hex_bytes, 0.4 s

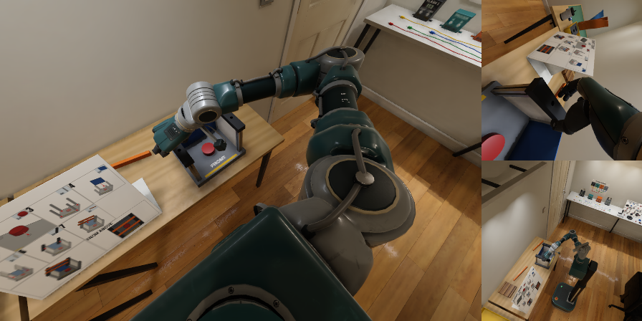R -220 447 288, -33 86 39, -76 1 -65, 50, tips 15 14 125, 23 79 126, 6 79 126, -10 40 66, -21 39 59. Base. Head -37 62. Camera 661, 0 89 46, 100 0 0

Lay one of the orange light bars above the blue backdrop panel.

6096FC74582289D98C9678098287FA8027E08008007E07FA800800800800800800800800800800800
